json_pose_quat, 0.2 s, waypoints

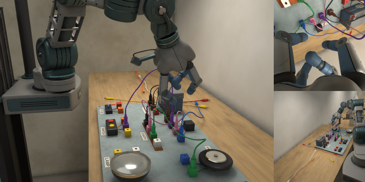R 496 -396 1037, 42 31 -86, 74 44 52, 9, tips 0 -51 158, 22 0 157, 0 -23 109, -22 0 158. Base. Camera 250 -1026 1247, 16 93 -32, 99 -17 1
{"arm": {"position": [0.496, -0.396, 1.037], "rotation": [0.111, 0.471, 0.840, 0.245], "gripper": 0.009, "thumb": [0.000, -0.051, 0.158], "index": [0.022, 0.000, 0.157], "middle": [0.000, -0.023, 0.109], "ring": [-0.022, 0.000, 0.158]}, "base": [0.000, 0.000, 0.000]}

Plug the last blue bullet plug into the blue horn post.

{"arm": {"position": [0.482, -0.416, 1.011], "rotation": [0.143, 0.405, 0.849, 0.307], "thumb": [0.000, -0.052, 0.158], "index": [0.021, 0.000, 0.158], "middle": [0.000, -0.023, 0.110]}}
